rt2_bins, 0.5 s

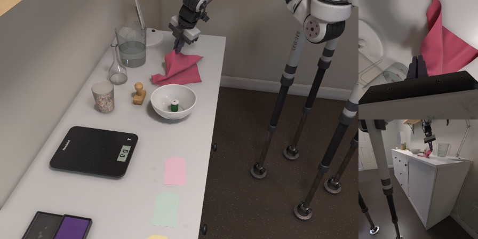R 612 -349 929, 9 -31 -95, -21 92 -32, 3. Camera 1266 575 1575, -44 -60 -67, -82 57 2

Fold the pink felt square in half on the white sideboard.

0 136 92 114 110 141 174 245
